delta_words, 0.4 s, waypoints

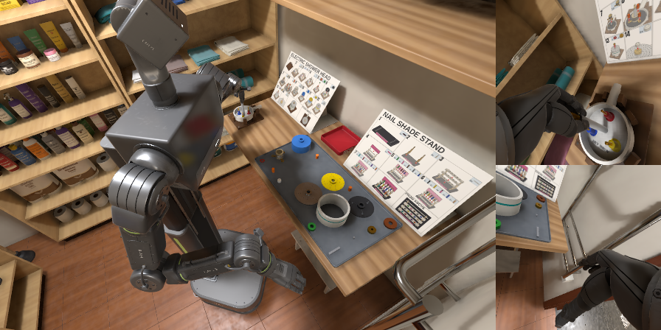R 27 786 221, 0 100 0, 96 0 -27, 81, tips 13 -10 103, 18 89 104, 3 90 105, -11 90 102, -24 88 86. L -124 798 1179, -1 100 -1, -10 -1 -99, 6, tips 15 -30 105, 20 -48 105, 5 -49 105, -8 -34 53, -17 -33 48. Base. Camera 925, -8 75 65, 99 11 0

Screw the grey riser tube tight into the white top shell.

R left 2 up 1 away 1 tipaway 0t500500500 L left 2 up 1 away 2 tipaway 1 cw 29 tipright 1 close 6t499479490i498511495m500510495r500500497l500500497 B500500500
